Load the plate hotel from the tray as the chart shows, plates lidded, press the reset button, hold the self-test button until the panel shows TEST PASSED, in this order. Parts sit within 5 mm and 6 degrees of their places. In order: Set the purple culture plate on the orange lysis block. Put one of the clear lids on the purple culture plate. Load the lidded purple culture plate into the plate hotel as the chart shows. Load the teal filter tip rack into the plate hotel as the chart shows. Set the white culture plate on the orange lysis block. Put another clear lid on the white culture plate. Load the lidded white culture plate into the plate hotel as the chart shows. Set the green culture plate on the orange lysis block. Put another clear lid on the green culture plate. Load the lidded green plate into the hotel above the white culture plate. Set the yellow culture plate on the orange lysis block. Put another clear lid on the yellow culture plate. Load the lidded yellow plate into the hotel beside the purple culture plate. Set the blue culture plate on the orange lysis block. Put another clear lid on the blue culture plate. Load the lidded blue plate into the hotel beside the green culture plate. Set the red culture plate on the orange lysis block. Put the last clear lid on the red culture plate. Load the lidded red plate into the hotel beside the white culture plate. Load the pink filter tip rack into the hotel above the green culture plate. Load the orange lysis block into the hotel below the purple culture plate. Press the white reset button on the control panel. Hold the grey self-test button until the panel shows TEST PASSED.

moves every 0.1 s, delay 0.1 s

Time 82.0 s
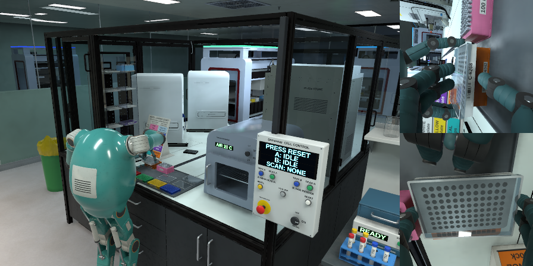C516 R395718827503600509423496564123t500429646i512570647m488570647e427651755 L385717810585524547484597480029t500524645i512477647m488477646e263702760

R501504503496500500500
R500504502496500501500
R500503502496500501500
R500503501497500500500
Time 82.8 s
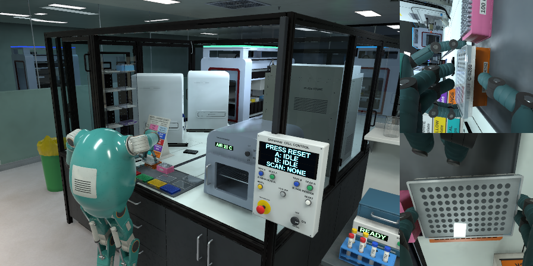C516 R395720828502600501423501564124t500429646i512570647m488570647e416651757 L385717810585524547484597480029t500524645i512477647m488477646e263702760

hold
R500500500t500511503i500491503m500492503
Rt500501500i500500501m500500501
R500499501t500499500i500502500m500502500
R500497501t500497500i500502500m500502500
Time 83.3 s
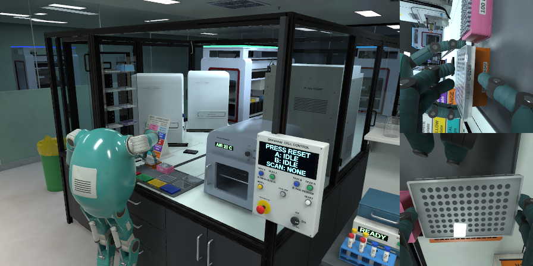C516 R395720828502600501423501564126t500428645i512572647m488572647e415651757 L385718810585524547484597480029t500524645i512477647m488477646e263702760

R500490500t500496500i500503499m500503499
R502484499t500493498i500507497m500507497
R506481495t500494497i500506497m500505497
R512482489t500496498i500504498m500504498e531489496 L501501501
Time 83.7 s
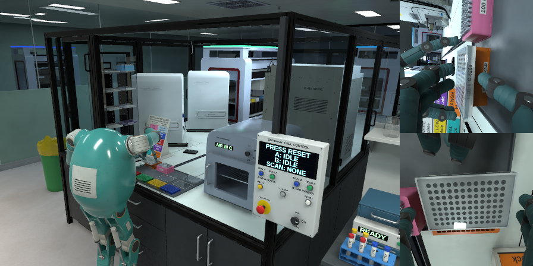C516 R395715828502600501423501564126t500422644i512576645m488576645e418649757 L385717810585524547484597480029t500524645i512477647m488477646e263702760

R523490481 L504504506500501500500
R532498473499500501500 L507506511
R535503466499500502500 L510508516500501500500
R532502462 L512508518
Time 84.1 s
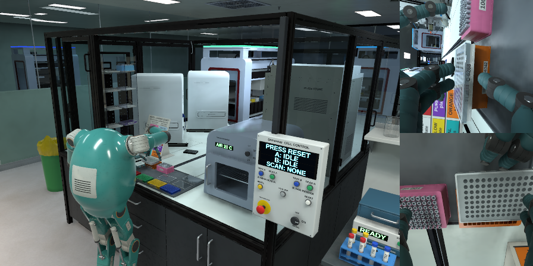C516 R406712819502600501423500564126t500420643i512579644m488579644e436647753 L387719814585524546483597480029t500524645i512477647m488477646e265701762

R516502456 L511506515
R498503452e534501476 L509503510
R484502452 L504501505
R476502454500501500500 L501500502
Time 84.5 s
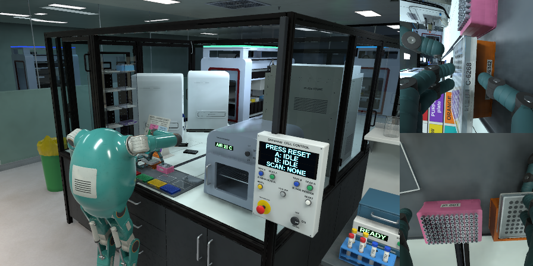C516 R410712796501600502423499564126t500420643i512579644m488579644e459648739 L391721820586524546483597480029t500524645i512477647m488477646e271701767

R473503454
R474503455
R476502458500500499500
R477502461
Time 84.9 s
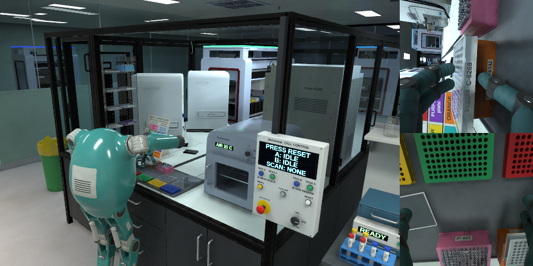C516 R400713779501600503424499565126t500420643i512579644m488579644e462650736 L391721820586524546483597480029t500524645i512477647m488477646e271701767

R482501470
R489501481e499500502
R495501491
hold
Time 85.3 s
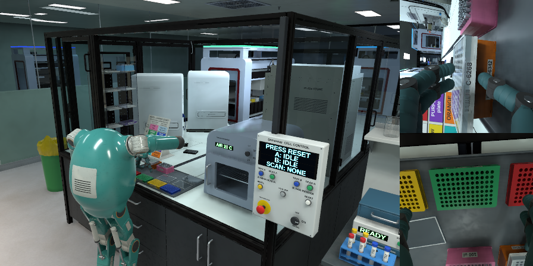C516 R394714767502600503424500565126t500420643i512579644m488579644e462652736 L391722820586524546483597480029t500524645i512477647m488477646e271701767

R500499500
hold
R500500500
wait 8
R500506500t500505503i500499501m500499501 L500501500501500499500t500495500i500505500m500505500
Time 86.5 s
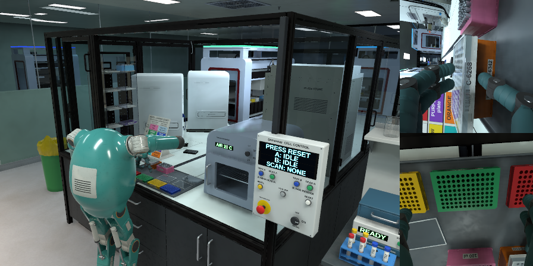C516 R394714767502600503424500565126t500420643i512579644m488579644e462652736 L391721820586524546483597480029t500524645i512477647m488477646e271701767

R499513500t500508504i500497502m500496502 L500501500502500499500
R499522499500499500500t500504502i500496502 L500501500502500498500i500505500m500505500
R499528499t500504501i500497501 L500500500503500498500t500495500i500505500m500505500
R499528500t500498499 L500502499503500498500t500495500i500505500m500505500
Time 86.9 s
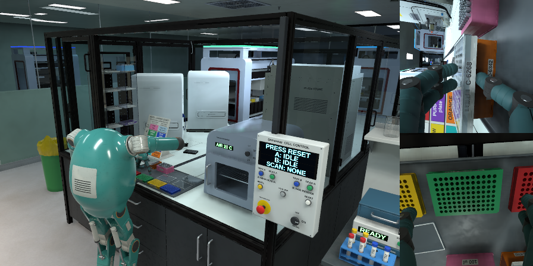C516 R393719767502600503423500564126t500425646i512577645m488576645e461655736 L391721820586521546485597482021t500520645i512482647m488481647e272702765

R499523500t500501500i500497501m500497501 L500501499502500498500i500505500m500501500
R500518500t500498499i500500501m500499500 Lt500498500i500505500m500499500
R501513500 Lt500496498i500503498m500505498
R500506500i500501500m500501500 Lt500490495i500508496m500511496
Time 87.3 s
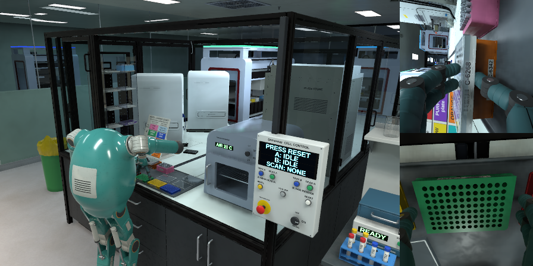C516 R393730767502600503423500564126t500426645i512574646m488574646e460661735 L391722820586518547487598485015t500516646i512485647m488482647e272704763

Lt500483492i500513494m500515495
Lt500482492i500515494m500515495
hold
R500500500t500506501i500495500m500495501 L499499500
Ri500494500m500494500 L499492499502500499500
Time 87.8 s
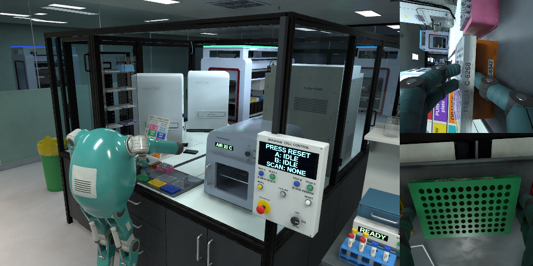C516 R393731767502600503423500564126t500424645i512575647m488575646e460662735 L391722820586518547488598485012t500514645i512486646m488484646e272704762

Rt500506500m500495500 L498484498503499497500
Rt500504500i500496500m500496500 L495473497503494497500
Rt500503501i500497501m500498501 L491464497502488499500e501510483
Rt500511504i500491503m500491503 L489461497501484500500e507513481
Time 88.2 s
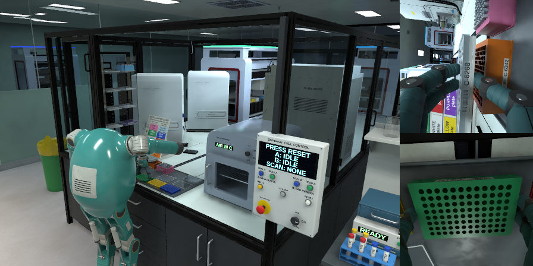C516 R393731767502600503423500564123t500430645i512569646m488570646e460662735 L389713819584514553491599488012t500514644i512486646m488485647e272706759

Rt500520505i500485504m500485504 L489460498501482499500e516516480
R500501500t500522505i500483504m500483504 L489462499500482499500e523516481
Rt500522503i500482503m500482503 L489460499500482500500e528513485
R501500501 L489460498500481500500e534511489
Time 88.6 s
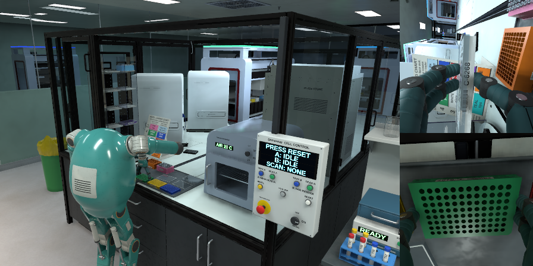C516 R393731767502600503423500564120t500431646i512568647m488568647e460662735 L384695819567513573495599487011t500514644i512486646m488484647e277712751

Rt500522503 L489460498501481500500e539508493
R501500501 L489461499501481500500e542505497
R500497501 L489459499500481500500e546500501
R500492500 L490459499500481500500e548495505
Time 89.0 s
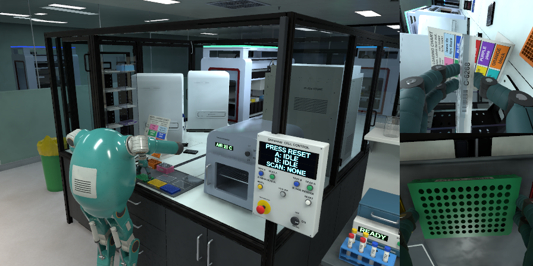C516 R393731767502600503423500564120t500431646i512568647m488568647e460662735 L378678818544513589499599486011t500514644i512486646m488484647e293716749

R500484500 L489456499501481500500
R499474499 L489456499500481500500
R499466501 L488453500500481500500
R499468513 L488450500501481501500e548472521
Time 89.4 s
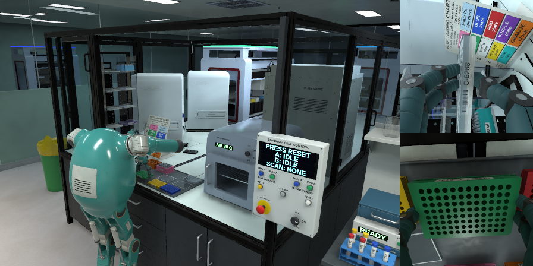C516 R393722767502600503423500564120t500431646i512568647m488568647e460658735 L372659818517514598503599486011t500514644i512485646m488484647e314712752

R497476526 L487449500500482501500e545466524
R496487538 L487449501500482500500e546465515
R496495545 L487449502500483500500e545463509
R496499548 L487449501501483500500
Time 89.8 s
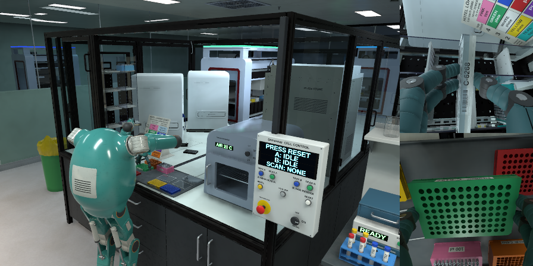C516 R392714780502600502423500564120t500431646i512568647m488568647e457652740 L365637819490514599506599487011t500514644i512485646m488484647e335698760

R496499549 L485449502501483500500
R496500549 L482451506500483500500
R496500549 L480454511500484500500e520459513
R497500545 L476466518501487500500e510472511
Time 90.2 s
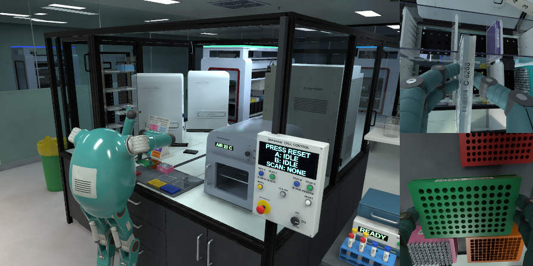C516 R390714802502600502423500564120t500431646i512568647m488568647e445650748 L357615820465514593510599489011t500514644i512485646m488484647e349678768

R497499541 L474477523501490501500t500485493i500515494m500515494
R497500531 L477486522501493501500
R498500520 L484491515501496500500e497494506
R500500510 L493496507e501498500
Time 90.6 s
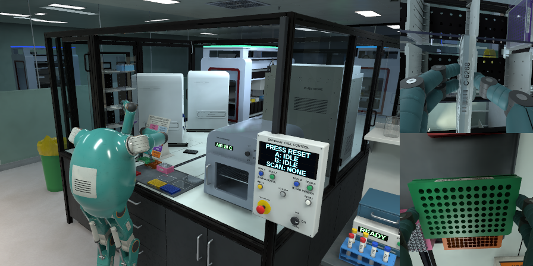C516 R389714817502600502423500564120t500431646i512568647m488568647e431649754 L346605829452514587511599491011t500514644i512486646m488485647e350668774

hold
R501500500501501500500
hold
hold
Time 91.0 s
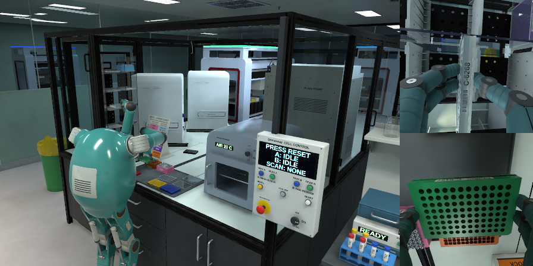C516 R389713819502600503424500565120t500431646i512568647m488568647e429649755 L346605830452513587511599491011t500514644i512486646m488485647e350668773

R504504506 L496502504
R510507512 L491503508
R514510517 L485505513500499500500
R514512518 L481506517501499501500
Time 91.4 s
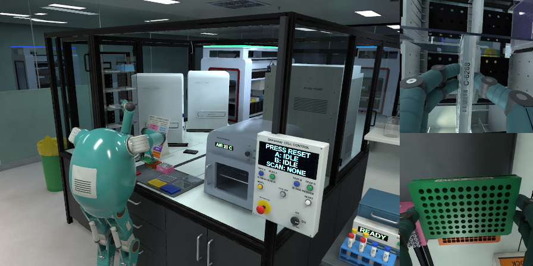C516 R392716823502600503424500565120t500431646i512568647m488568647e427649755 L343606833452513587511599491011t500514644i512486646m488485647e349669774

R509513512 L479508519501499501500
R504512505 L480507518501499500500
R501507501 L482507516501499500500
L485508513
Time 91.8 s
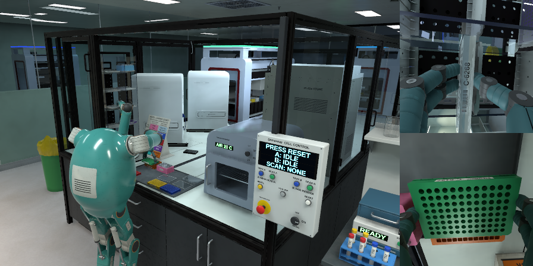C516 R395721827502600503424499565120t500431646i512568647m488568647e421652756 L334609841450512586511599493011t500514644i512486646m488485647e344672777

L490508508500499501500
L495505504
R501501500 L498503502500500500500
hold
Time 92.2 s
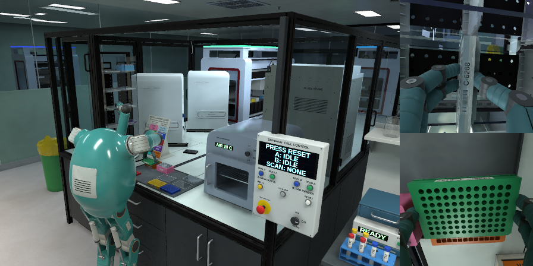C516 R395721827502600503424500565120t500431646i512568647m488568647e421652756 L330612844449511585510599493011t500514644i512486646m488485647e340675778

hold
hold
Rt500511503i500492502m500492502 L501499499501502500500
R500500500t500499500i500500501m500500501 L502498498501503500500
R500499500t500498500i500501500m500501500 L502498498
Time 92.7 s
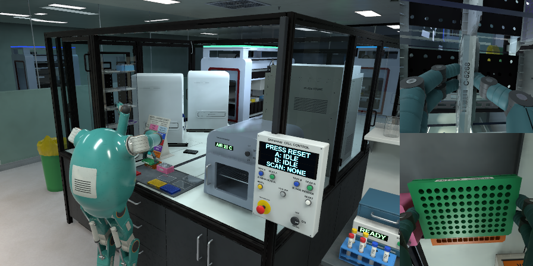C516 R395721827502600503424500565120t500431646i512568647m488568647e421652756 L330612844450511586510599493011t500514644i512486646m488485647e340676778

R500496501t500498500i500502500m500502500
R500490500t500497500i500503500m500503500
R502483499t500493498i500508498m500508498
R507481495t500492497i500508497m500508497
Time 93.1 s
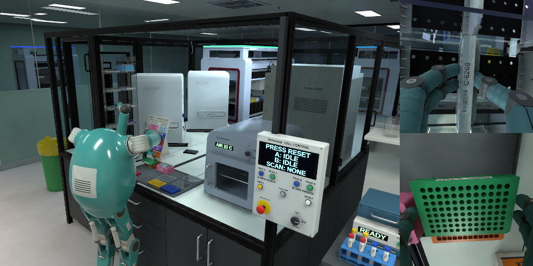C516 R395719827502600503424500565126t500427645i512571647m488571647e422651756 L331611844452511587510599493011t500514644i512486646m488485647e340676778

R514482489e527489495
R525490481e541493489
R535497474
R539502469
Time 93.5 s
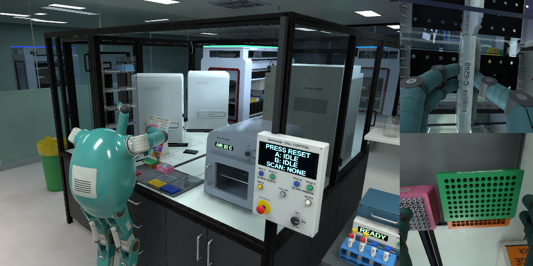C516 R402712822502600504424499565126t500420643i512578644m488578644e434647753 L330611844452511587510599493011t500514644i512486646m488485647e340676777

R541500468
R542501467499499500500
R543502467
R542501468e538496467
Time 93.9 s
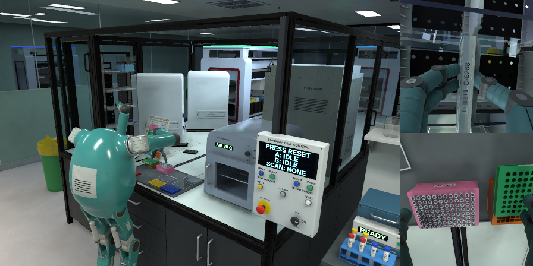C516 R420712808502600504424499564126t500419642i512579644m488579644e456648741 L331611844452511587510599493011t500514644i512486646m488485647e340676777

R543501467e535494465
R542501467e532495463
R542501468e528495463
R542502467e525494462
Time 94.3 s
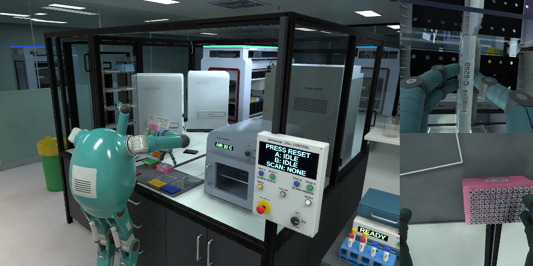C516 R439712794502600503423499564126t500419642i512579644m488579644e472646726 L331611844452511587510599493011t500514644i512486646m488485647e340676777

R542501468
R542501467 Lt500486494m500516493
R542502468
R542501468500499499500
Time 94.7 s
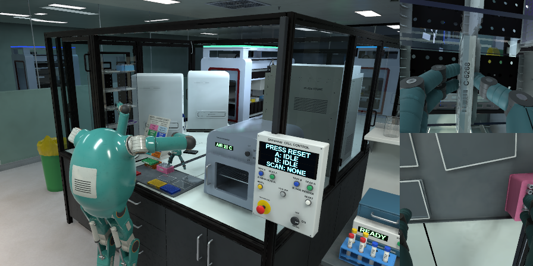C516 R458713779502600503423499564126t500419642i512579644m488579644e483643708 L331611844452511587510599493011t500514644i512486646m488485647e340676777

R542501467
R540501469
R536501473
R528501479
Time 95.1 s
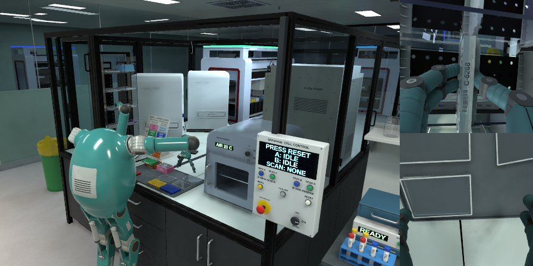C516 R476714765502600503423500564126t500419642i512579644m488579644e488639691 L331611844452511587510599493011t500514644i512486646m488485646e340676777

R519501486
R509500493
hold
R500500500
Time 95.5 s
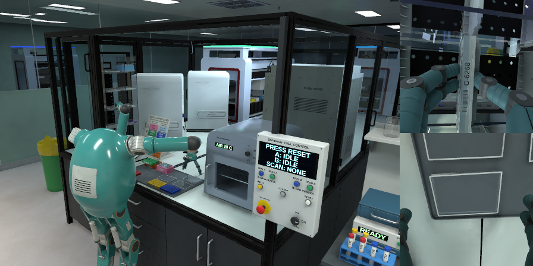C516 R485714759502600503423500564126t500419642i512579644m488579644e489637684 L331611844451511587510599493011t500514644i512486646m488485646e340676777

hold
R500501500t500504502i500497502m500497502 Lt500489496i500512495m500512495
R500508501499500501500t500507503i500498501m500497501e500501505 L500501500t500496499i500504499m500504499
R500516503498500502500t500503502i500498501m500497501 Lt500501500i500499500m500499500
R501523504497499502500t500505502i500497501m500497501 L500502500t500502500i500498500m500498500
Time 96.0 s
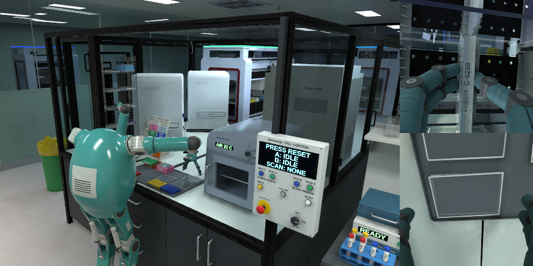C516 R485717759501600502423499564126t500424645i512577645m488576645e489638686 L331612844451511587510599493013t500515645i512485647m488484647e340676778

R502528504497499502500t500510504i500492503m500493503 L500500499500500499500t500503500i500497500m500497500
R501525503498500501500t500499500i500499501m500500501 L501501499t500504500i500496500m500496500
R500518501 L503501497t500506500i500493500m500494500
R500513500500500500500 L514501488499500500500t500506500
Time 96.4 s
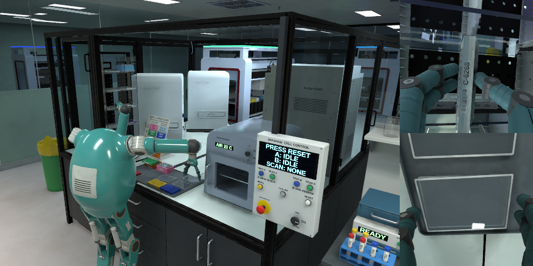C516 R486727760499600498422500563126t500428647i512573646m488573647e488644690 L331612843452511587511599493020t500519645i512482647m488481647e340676777

R500511500 L524502481498500500500i500496500
R501507499 L519508485498500500500
L507514494
L499511501
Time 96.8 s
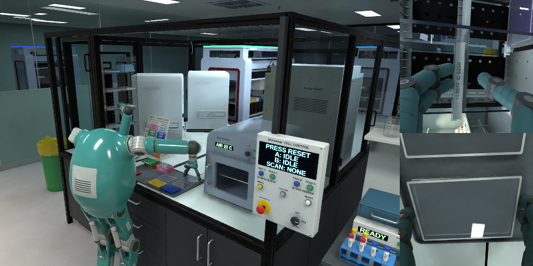C516 R486731760499600498422500563126t500424645i512575646m488576646e488646691 L338615837452513587511599491030t500524645i512477647m488477647e345676774

L495505505
L493502506
R500500500 L492501506e492501505
L492500507
